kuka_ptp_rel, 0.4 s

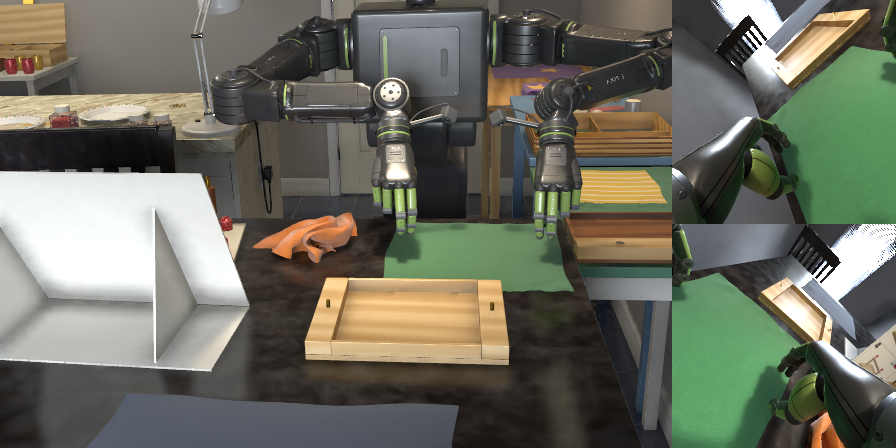R joints 81 24 -90 114 -136 86 -94, 461 -12 964, 0 1 -100, 100 9 0, 40, tips 15 19 124, 24 74 125, 6 75 125, -10 40 66, -21 39 60. L joints 87 63 -98 123 48 -63 66, 465 229 959, 0 1 -100, -100 9 0, 40, tips 15 -20 125, 24 -74 126, 6 -74 125, -10 -40 66, -21 -39 59. Torso joints 455. Base. Camera 1840 70 1482, -93 -14 -35, -13 99 -4

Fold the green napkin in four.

R: PTP_REL {A1 -2.97, A2 -0.11, A3 -2.72, A4 -1.15, A5 -4.19, A6 -2.38, A7 1.32}
L: PTP_REL {A1 -4.51, A2 -1.01, A3 -1.19, A4 -1.29, A5 -5.72, A6 2.35, A7 2.77}
